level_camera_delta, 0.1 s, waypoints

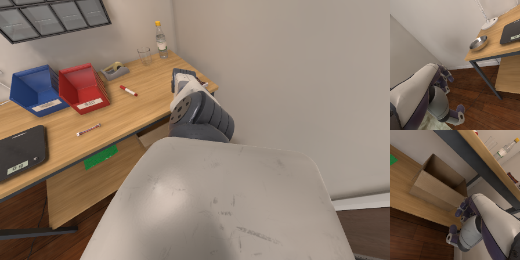R -113 642 304, -1 98 19, -39 -18 90, 10, tips 18 29 107, 18 65 108, 6 43 74, -10 40 66, -22 39 60. L -487 336 -197, -33 94 7, 92 34 -19, 39, tips 15 -10 115, 15 -84 117, 6 -43 74, -10 -40 66, -21 -39 60. Head -82 55. Camera 1235, 0 82 57, 100 0 0

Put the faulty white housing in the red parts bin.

R543529531501505498501t500500500i500500500m500500500r500500500l501500499 L500500500500498500499t500500500i500500500m500500500r500500500l500500500 E502500
